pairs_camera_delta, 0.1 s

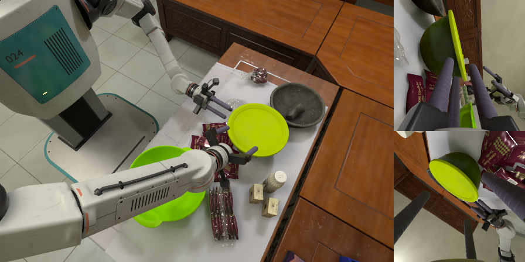R 129 50 719, 54 -19 82, -41 79 46, 116. L 124 -81 876, 80 53 -29, -1 -47 -88, 37. Camera 847, -1 -47 -88

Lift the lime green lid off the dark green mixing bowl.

R: position x=+0 y=+0 z=+0 | L: position x=+10 y=+7 z=-3 rotation rx=+0.2 ry=-0.3 rz=+0.2 grip=-5
